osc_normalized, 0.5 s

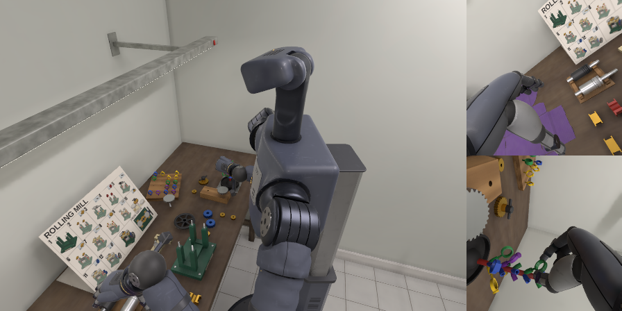R 219 -541 154, -19 -88 -44, 96 -25 9, 8, tips 15 31 124, 15 64 126, 6 44 66, -10 41 59, -21 41 54. L 455 240 289, 0 0 -100, -95 30 0, 96, tips 15 12 123, 21 -106 124, 4 -106 125, -13 -107 122, -28 -104 102. Base. Camera 190 622 981, -1 -84 -55, -100 0 1

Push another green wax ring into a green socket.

[0.000, 0.000, 0.000, 0.000, 0.000, 0.000, 0.70, -0.002, -0.078, 0.013, -0.007, 0.080, 0.014, 0.000, 0.000, 0.000, 0.000, 0.000, 0.000, 0.000, 0.000, 0.000, 0.000, 0.000, 0.000, 0.000, 0.000, 0.000, -1.00, 0.000, 0.000, 0.000, 0.000, 0.000, 0.000, 0.000, 0.000, 0.000, 0.000, 0.000, 0.000, 0.000, 0.000, 0.000, 0.000, 0.000, 0.000]
